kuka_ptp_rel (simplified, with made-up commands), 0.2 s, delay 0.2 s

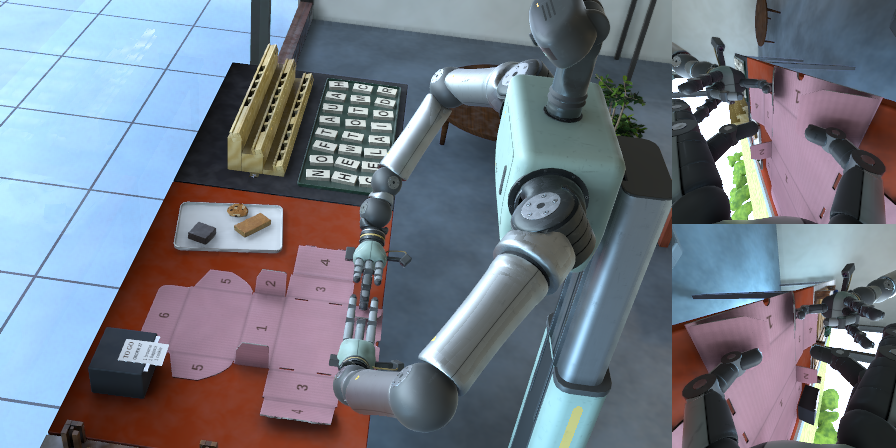R joints 44 59 -97 104 -13 24 31, 357 -76 62, 0 90 -43, 0 43 90, 52, tips 0 -33 134, 23 103 129, 0 36 137, -23 103 129. L joints 57 54 -116 104 0 22 37, 359 56 61, 0 -90 -43, 0 43 -90, 50, tips 0 32 134, 23 -101 130, 0 -36 136, -23 -101 130. Torso joints 897. Base. Camera 367 1333 1344, 4 -80 -60, -99 -11 8

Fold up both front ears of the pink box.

R: PTP_REL {A1 0.49, A2 1.66, A3 0.26, A4 1.05, A5 -0.51, A6 0.76, A7 0.01}
R: GRIP(69.9)
R: SET_thumb({thumb_x 0.0, thumb_y 3.4, thumb_z -4.4})
R: SET_middle({middle_x 0.0, middle_y -4.6, middle_z -4.5})
L: PTP_REL {A1 1.42, A2 1.87, A3 -0.06, A4 2.27, A5 -1.32, A6 -0.99, A7 0.10}
L: GRIP(80.8)
L: SET_thumb({thumb_x 0.0, thumb_y 1.3, thumb_z -0.5})
L: SET_middle({middle_x 0.0, middle_y -1.2, middle_z 0.5})
